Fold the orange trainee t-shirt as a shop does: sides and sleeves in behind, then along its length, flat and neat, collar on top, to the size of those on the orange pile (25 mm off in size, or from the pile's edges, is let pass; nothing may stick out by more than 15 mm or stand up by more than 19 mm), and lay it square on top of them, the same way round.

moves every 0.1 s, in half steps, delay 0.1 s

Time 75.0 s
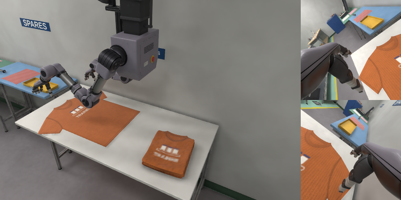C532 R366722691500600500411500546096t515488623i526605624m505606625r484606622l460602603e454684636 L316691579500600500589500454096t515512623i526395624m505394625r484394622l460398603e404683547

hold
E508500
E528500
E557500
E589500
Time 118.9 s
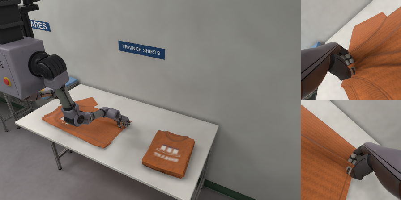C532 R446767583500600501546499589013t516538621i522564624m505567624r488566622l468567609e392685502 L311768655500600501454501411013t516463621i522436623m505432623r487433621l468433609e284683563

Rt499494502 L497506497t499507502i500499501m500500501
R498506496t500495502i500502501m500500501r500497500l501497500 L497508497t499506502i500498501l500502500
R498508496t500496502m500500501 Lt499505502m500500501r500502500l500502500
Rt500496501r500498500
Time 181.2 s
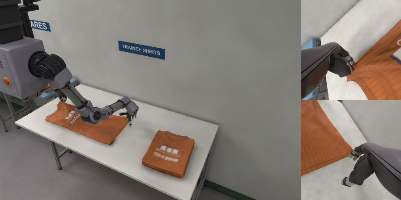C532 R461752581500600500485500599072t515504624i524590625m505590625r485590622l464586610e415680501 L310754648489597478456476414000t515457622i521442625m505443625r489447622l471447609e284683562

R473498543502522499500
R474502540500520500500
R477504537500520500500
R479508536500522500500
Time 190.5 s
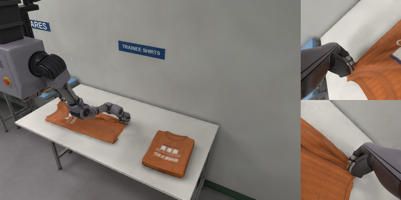C532 R447767593500600499536501593000t516544621i522559625m505559625r489554622l470554609e396682513 L310753647488597478456475414000t515457622i521442625m505443625r489447622l471447609e283684561

R500472489 L492480486
R498468490496502502500 L492478486498498501500
R495468485495502502500 L491478484
R494466481495500502500 L490478483498500501500
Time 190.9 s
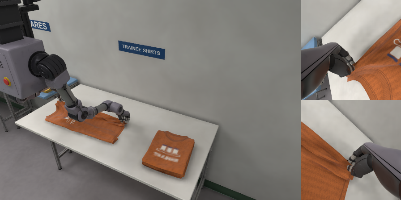C532 R447760591498600496537504593000t516544621i522559625m505558625r489553622l470554609e394683508 L308748644488597477456474414000t515457622i521442625m505443625r489447622l471447609e280684558

R493466479493500503500 L489476481496502502500
R491466475491500504500 L488474479
R491464475491502504500 L488474477496500502500
R491466471493502503500 L487474475
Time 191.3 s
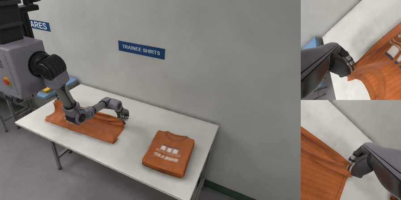C532 R445752586496600491537510592000t516544621i522559625m505558625r489553622l470554609e392685503 L305743640487596476456472415000t515457622i521442625m505443625r489447622l471447609e276685554

R489466470491500504500i499482493 L487474475496500502500
R488464468491500504500 L486472473496500502500
R488464468491502504500 L486472473495500502500
R487466466491502504500l500499500 L484472474495500502500
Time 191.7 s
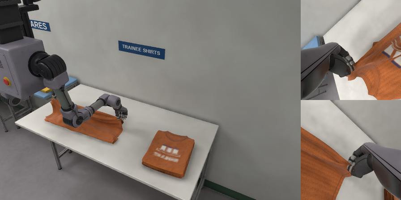C532 R442745579493599485538516591000t516544621i522559625m505558625r489553622l470554609e389686498 L302737634486595473457470415000t515457622i521442625m505443625r489447622l471447609e271685550

R486466465491500504500 L484472474
R486466465491500504500 L485472472496500502500
R485466463491500504500 L485472472495500502500
R484464464491500504500 L484472474495500502500
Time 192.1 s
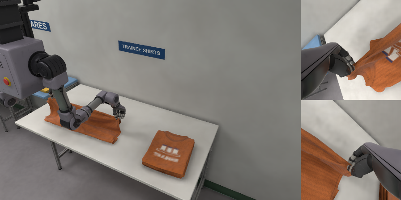C532 R439737570491597479538523590000t516544621i521559625m505558625r489553622l471553609e387687493 L299731628485594471457467416000t515457622i521442625m505443625r489447622l471447609e266684547

R481466463491502504500t502521490 L483472472495500502500
R482466464491502504500 L484472470
R482466464491500504500 L485472472496500502500
R483464466491500504500r500499500 L486470473496500502500
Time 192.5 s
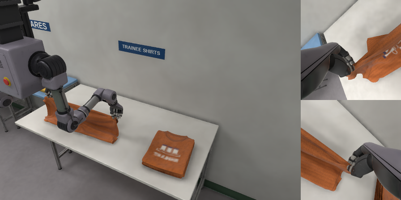C532 R435729562488596473538529588000t516544621i522559625m505558625r489553622l471553609e385687489 L296725622483593468458464417000t515457622i521442625m505443625r489447622l471447609e260683544

R483466466493502503500 L486472473495500502500
R483466466493502503500 L484472474
R483468466493500503500 L486474473496500500500
R483470468493500503500 L487474475496500502500
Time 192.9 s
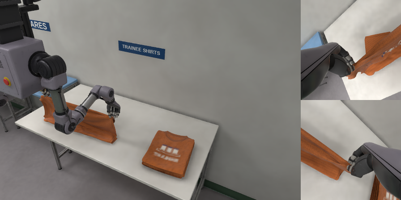C532 R431722554486594469538534586000t516544621i522559625m505558625r489552622l471553609e383687486 L292718616482592466458461418000t515457622i521442625m505443625r489447622l471447609e253681542

R484470470493500503500 L487476475496500502500
R485472472493502503500 L488478477496500502500
R485474472493502503500 L487478480496500502500
R486476473493500503500 L489478481496500502500r500501499
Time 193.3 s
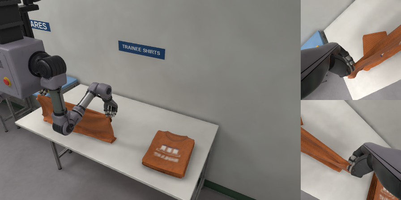C532 R427715548484592464538539584000t516544621i521559625m505558625r489552622l471553609e381687484 L290713610481591464459459419000t515457622i521442625m505443625r489447622l471447609e247678541

R488476477495500502500 L489480481
R488476479496502502500 L490482483496500502500
R488480479496502502500 L491486484r500501500
R492484482496500502500 L492486488
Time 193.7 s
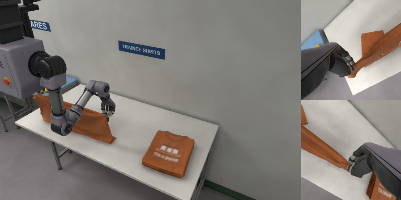C532 R425710542482591462538542582000t516544622i521559625m505558625r489552622l471553609e379687483 L287709606480590462459457420000t515457622i521442625m505443625r489447621l471447609e241674541

R493486485496500502500 L492488488497500499500
R494492492
hold
hold
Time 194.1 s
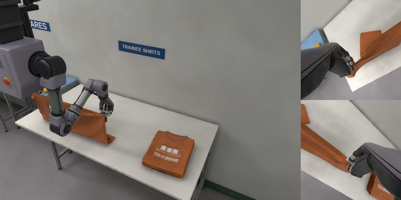C532 R423708540481590460538544581000t516544622i521559625m505558625r489552622l471553609e378687483 L286707604480590461459456420000t515457622i521442625m505443625r489448622l471447609e236672542

hold
hold
hold
hold
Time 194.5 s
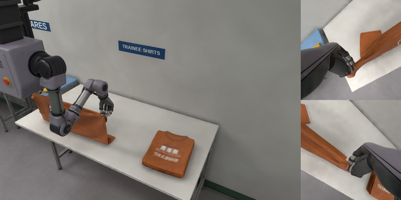C532 R423708540481590460538544581000t516544622i521559625m505558625r489552622l471553609e379687483 L286707604480590461459456420000t515457622i521442625m505443625r489448622l471447609e236672542

L500498500
hold
hold
hold
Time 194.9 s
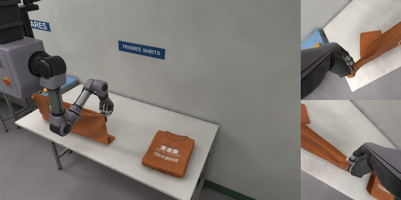C532 R423708540481590460538544581000t516544622i521559625m505558625r489552622l471553609e379687483 L286707604480590461459456420000t515457622i521442625m505443625r489448622l471447609e236671542

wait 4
Lt503476488
L501502502
R505506502 L502506505501500502500
R510512507 L507508510
R513514509 L513510514
R512514512 L511512515
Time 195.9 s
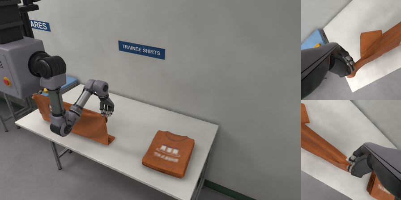C532 R424710541481590460538544581000t516544622i521559625m505558625r489552622l471553609e380687482 L287708606480590461459456420000t515457622i521442625m505443625r489448622l471447609e242675541

R512516512 L511514515
R510516513 L512516517
R511518515503502501500 L514518518
R511520515 L514520518
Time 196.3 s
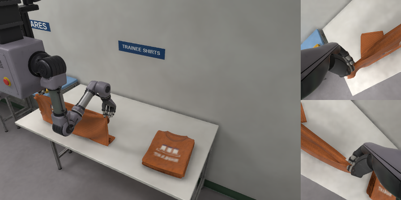C532 R427713543481590460538544581000t516544622i521559625m505558625r489552622l471553609e383687483 L290712609480590461459456420000t515457622i521442625m505443625r489448622l471447609e250680542

R513522514 L515520519
R514524516 L514520522
R514524518 L514522522
R514524518 L514524522
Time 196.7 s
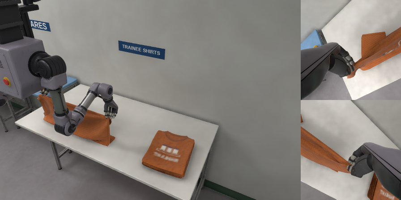C532 R430718547480590461538544581000t516544622i521559625m505558625r489552622l471553609e386687484 L293716614480590461459456420000t515457622i521442625m505443625r489448622l471447609e259683544

R513524518 L514524522
R513526518 L517524523
R515528519 L517526523
R515528519 L517526523
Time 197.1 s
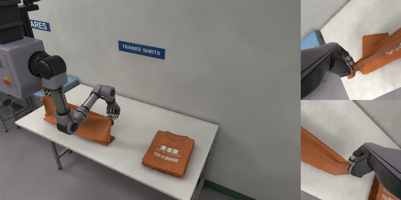C532 R432724551480590461538544581000t516544622i521559625m505558625r489552622l471553609e388687487 L297722618480590461459456420000t515457622i521442625m505443625r489448622l471447609e266684546

R515528519 L516528526
R515530519499502498500 L516528526
R516530521 L518528525
R514528522 L516528526
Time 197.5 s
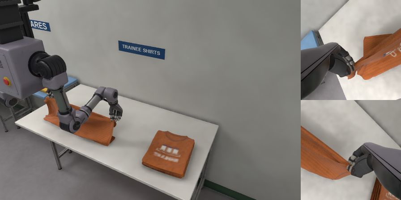C532 R436730555480590460539544581000t516544622i521559625m505558625r489552622l471553609e390687491 L300728624480590461459456420000t515457622i521442625m505443625r489448622l471447609e273685550

R514528522 L516528526
R513530525 L514528527
R511530526 L515530528
R511526524 L513528529
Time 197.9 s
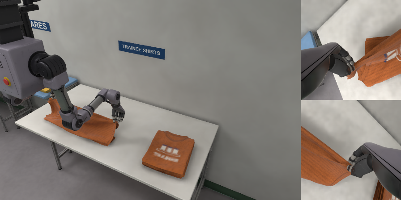C532 R439737560481590460539544581000t516544622i521559625m505558625r489552622l471553609e392686496 L304734629480590461459456420000t515457622i521442625m505443625r489448622l471447609e278685554

R512528523 L514528527
R513528525 L514528527
R512528527502502499500 L514530527
R511526526 L512528527
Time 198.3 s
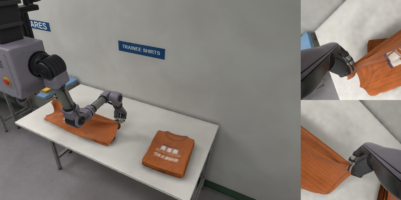C532 R442743566480590460539544581000t516544622i521559625m505558625r489552622l471553609e395685501 L307741635480590461459456420000t515457622i521442625m505443625r489448622l471447609e283684560

R511526526 L511528526
R513524525 L513528525
R513524525 L513528525
R512524523 L513526525
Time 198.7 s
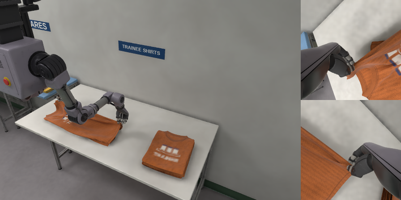C532 R444749571480590461540544580000t516544622i521559625m505558625r489552622l471553609e397683507 L309747641480590461459456420000t515457622i521442625m505443625r489448622l471447609e287682565

R511522524 L511526524
R511522524 L511526524
R512520521 L511524524
R511520519500502500500 L512520521
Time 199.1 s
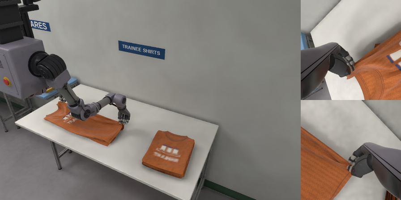C532 R446754576480590461540544580000t516544622i521559625m505558625r489552622l471553609e400681514 L312753646480590461459456420000t515457622i521442625m505443625r489448622l471447609e292680571

R511518519 L511520519
R509516520 L509518520
R508514518502500499500 L508516518504502498500
R507514516504500498500 L509516516
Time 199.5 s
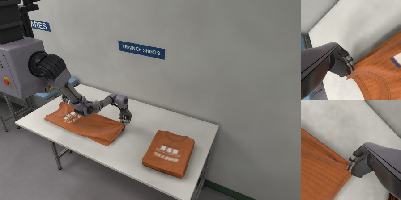C532 R449758580480590461541544580000t516544622i521559625m505558625r489552622l471553609e403678519 L314757651480590461459456420000t515457622i521442625m505443625r489448622l471447609e295677577

R508512512 L508516512504500498500
R508510512504500498500 L508512514
R506510513 L506510513
R504508509 L505508511504500498500
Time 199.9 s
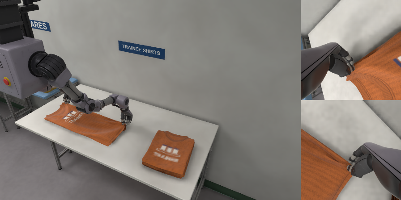C532 R450760583481591463541542581000t516544622i521559625m505558625r489552622l471553609e405676523 L316760653480591463458458419000t515457622i521442625m505443625r489448622l471447609e298674581

R502504505502502499500
hold
hold
hold
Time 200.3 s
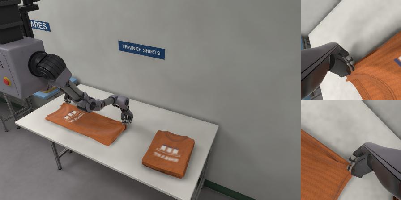C532 R450761584481591464542541581000t516544622i521559625m505558625r489552622l471553609e405676523 L316761654481591464458459419000t515457622i521442625m505443625r489448622l471447609e298674581

hold
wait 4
R502502504 L502502504
R504502509502500499500 L503504507
R506502513 L507504510502500499500
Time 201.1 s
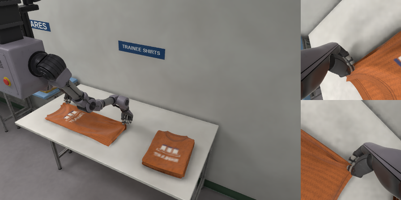C532 R451761585481591464542541581000t516544622i521559625m505558625r489552622l471553609e405675524 L316761655481591464458459419000t515457622i521442625m505443625r489448622l471447609e299673582

R505504511502498499500 L507504510
R507506510503498497500 L504506509502500499500
R508506512503500497500 L505504511504500498500
R506506513504500498500 L504506509504498498500
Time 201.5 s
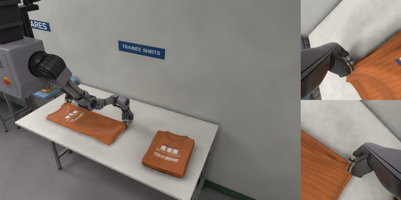C532 R452762587482592465542539582000t516544622i521559625m505558625r489552622l471553609e407673527 L318762657482592465458461418000t515457622i521442625m505443625r489448622l471447609e301671585

R505506511504500498500 L506506508504498498500
R504506509 L504506509504500498500
R504506509504500498500 L504506509
R503506507 L503506507502500499500
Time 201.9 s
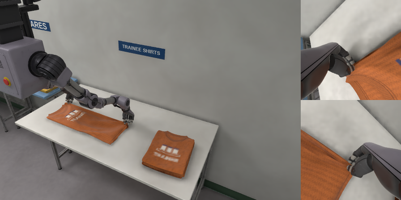C532 R453764590483593467542537583000t516544622i521559625m505558625r489552622l471553609e408672530 L319764659483593468458463417000t515457622i521442625m505443625r489448622l471447609e302669587

R504506505501500497500 L504504505504500498500
R504504505503500497500 L502504505
R502502504 L502504504
R501502502
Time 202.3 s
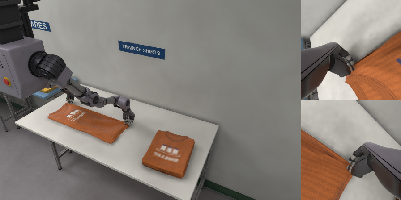C532 R454765591485594469543534584000t516544622i521559625m505558625r489552622l471553609e408671531 L320765660484594469457465416000t515457622i521442625m505443625r489448622l471447609e303668589

hold
hold
hold
hold
hold
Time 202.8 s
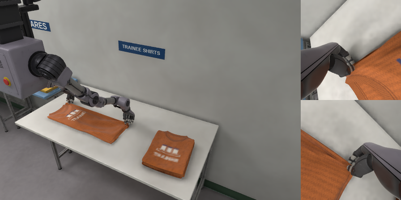C532 R454765591485594469543534584000t516544622i521559625m505558625r489552622l471553609e408670531 L320765660484594469458465416000t515457622i521442625m505443625r489448622l471447609e303668589

R501500502503500501500t502519491i499484494m500492497 L501500502503500497500t503479490i499515494m500508496
R500500504504500500500t501508497i499490497m500496499r500503500l499503500 L502500504505500496500t501490496i499509497m500504498r500497500l499497501
R502500505505500498500t499493502i500501499m500503500r499507499l498508500 L502500504505500498500t500506501i500499499m500497499r499493500l499494500
R503500507507500497500t499491503i500501500m500501500r499507500l499505500 L502500505507500497500t500508502i500499500m500499500l499494500
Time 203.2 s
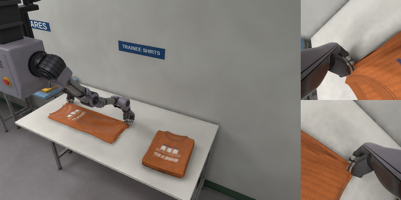C532 R454765592485595472543532585002t516542622i521559625m505559625r489555622l470556609e408671530 L320765661486595472457468416001t515458622i521442625m505442625r489445622l470444609e302669588

R502498505507500497500t499487503i500505500m500505500r499508500l498508500 L502500505509500496500t500512502i500496500m500496500r499493500l499495500
R502500504507502497500i500502500m500501500r500503500l499503500 L502500505507500497500i500497501m500498501r500497500l499496500
R502500505507502497500t500494500i500504500m500504500r500505500l499505500 L502500504506500495500t500507500i500495500m500495500r500495500l499494500
R503500507507500497500t500500499i500500501m500501500r500501500l500501500 L503500507506500495500t500501500i500499500m500499500r500498500l499497500
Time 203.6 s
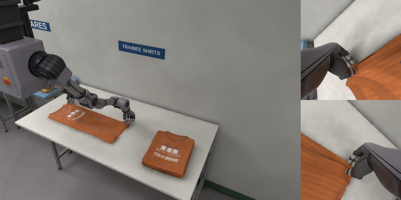C532 R455765593488597477544526586017t515530625i522562625m505562625r488562622l469563609e407673528 L321765662489597477456475414016t515469624i522438625m505438626r488438622l469438609e301671585

R503498507509500496500t500498499i500503500m500504500r500504500l499503500 L503500507507500497500t500503500i500496500m500496500r500496500l499496500
R503498507509500496500t500499500i500501500m500501500r500501500l500501500 L506498508509500496500t500501500i500498500m500498500r500498500l500498500
R507498510510500493500t500496500i500505499m500504500r500505500l499505500 L506498508511500495500t500505500i500495500m500495500r500495500l499495500
R508498512510500493500t500498500i500502500m500501500r500502500l500502500 L506498513513500494500t500501500i500499500m500499500r500499500l500499500
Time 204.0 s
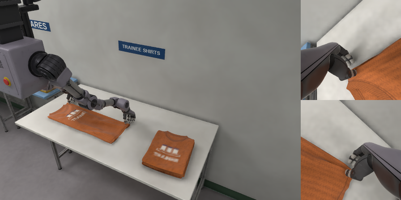C532 R456765595491598484545518587022t515529624i522565625m505565625r488565622l468566609e406674527 L322765664492598483455481413022t515472624i522435625m505435625r488434622l468433609e300672583

R507496516513500494500t500496500i500505500m500505500r500504500l499504500 L508494518513500494500t500504500i500496500m500496500r500496500l499496500
R508492518513500494500t500498500i500501500m500502500r500501500l500501500 L510492517512500492500t500501500i500499500m500499500r500499500l500499500
R510490517513500494500t500496500i500504500m500505500r500504500l499504500 L510490517512500492500t500505500i500495500m500495500r500495500l499496500
R507486516513500494500t500498500i500501500m500501500r500502500l500502500 L507488515511500495500t500501500i500499500m500499500r500499500l500499500
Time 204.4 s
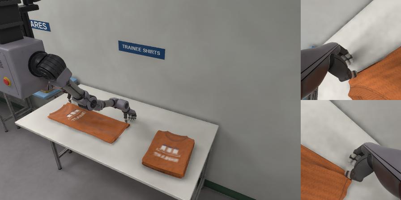C532 R458763599495600493546509589029t515525624i522568625m505569625r487569622l467569609e406674526 L324763668497600493454492411029t515475624i522431625m505431625r487431622l467430609e299673583

R506478513510500493500t500495500i500505500m500504500r500505500l499505500 L506478513511500495500t500504500i500496500m500496500r500496500l499496500
R503468507510500493500t500498500i500502500m500501500r500502500l500502500 L503468507510500493500t500501500i500499500m500499500r500499500l500499500
R500458500507500497500t500495500i500505500m500505500r500504500l499504500 L500458500507500497500t500505500i500496500m500495500r500495500l499496500
R497450493t500499500i500501500m500502500r500501500l500501500 L496450491504500498500t500501500i500499500m500499500r500499500l500499500
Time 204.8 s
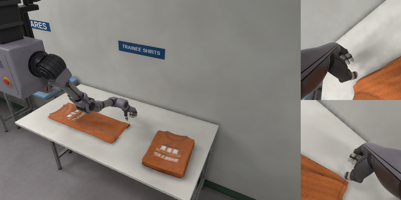C532 R459756601500600500546500589036t515521624i523572625m505572625r487573622l466573609e403678521 L325756670500600500454500411035t515478624i523428625m505428625r487428622l467427609e296677577

R493444485t500496500i500504500m500505500r500504500l499504500 L493444485t500504500i500496500m500496500r500496500l499496500
R490442478t500498500i500501500m500501500r500501500l500501500 L488442479t500501500i500499500m500499500r500499500l500499500
R488450473t500495500i500504500m500504500r500505500l499504500 L486450473t500505500i500496500m500496500r500496500l499496500
R488460473t500498500i500501500m500501500r500501500l500501500 L485460472t500502500i500499500m500499500r500499500l500499500
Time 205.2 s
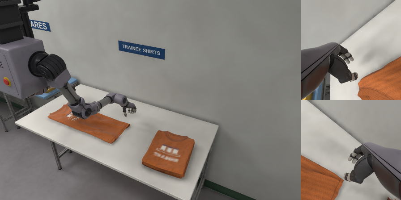C532 R457744597500600500546500589043t515518624i523576625m505576625r487576622l466576609e399682512 L323744666501600500454501411041t515481624i523425625m505425626r487425622l466424609e290681568

R488472477t500496500i500504500m500504500r500504500l499504500 L488472477t500504500i500496500m500496500r500496500l499496500
R490486483t500494500i501507500m500506500r499506500l499505500 L490486483t500506500i501494500m500494500r499494500l499495500
R496494491t500490500i501510500m500509500r499510500l498509500 L496494491t500510500i501490500m500491500r499490500l499493500
Rt500490500i501510500m500510500r499510500l498509500 Lt500511500i501489500m500490500r499489500l498491500
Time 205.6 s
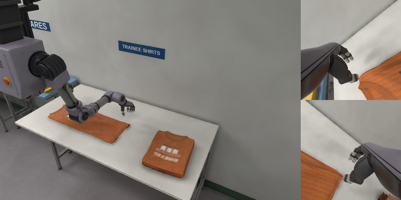C532 R455740593500600500546500589057t515511624i524583625m505583625r486583622l464583609e397683507 L320740662500600500454501411055t515488624i524418625m505418626r486418622l465418609e286683564

R500500500
hold
Rt500501500i500499500m500499500r500499500l500499500 L500500500i500499500r500499500l500499500
R507502492500494500500
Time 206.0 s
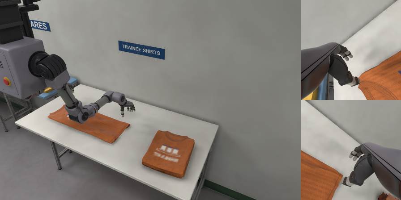C532 R455740593499600500546500589069t515505624i524589625m505589625r485589622l463589609e397683507 L321740662501600500454500411069t515495624i524411625m505411626r485410622l463411609e286683564

R516502482500486500500
R521502473500482500500
R524504470500480500500
R525506469500476500500
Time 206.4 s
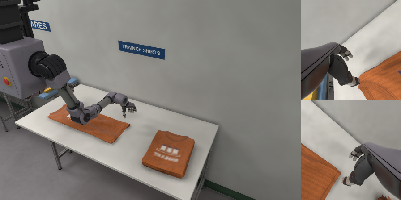C532 R459741588500600500535500594067t515506624i524588625m505588626r486588622l463588609e402683502 L321740662501600500454500411070t515496624i524411625m505411626r485410622l463411609e286683564

R529508467500474500500
R530510465500472500500
R529514463500470500500
R529516463501470502500
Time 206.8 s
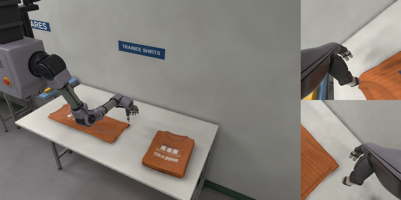C532 R465743581500600500514500599067t515506624i524588625m505588626r486588622l463588609e412682496 L321740662501600500454500411070t515496624i524411625m505411626r485410622l463411609e286683564

R528518461501468502500
R527520464500468500500
R525522467500470500500
R523526468500470500500
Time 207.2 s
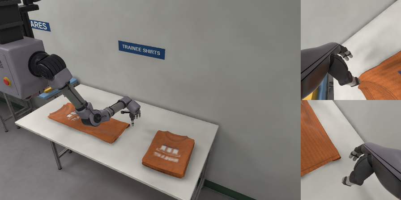C532 R471748573500600500490500600067t515506624i524588625m505588626r486588622l463588609e421678493 L321740662501600500454500411070t515496624i524411625m505411626r485410622l463411609e286683564

R520528467500470500500
R517528470500470500500
R517526475500472500500
R514526478500476500500
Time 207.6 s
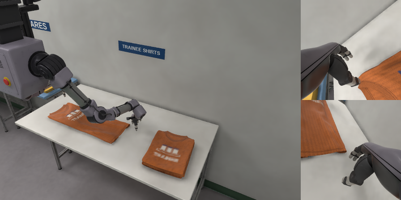C532 R475754566500600500469500595067t515506624i524588625m505588626r486588622l463588609e428674497 L321740662501600500454500411070t515496624i524411625m505411626r485410622l463411609e286683564

R511524480500478500500
R510522482498482501500
R508518488498484501500
R504510494
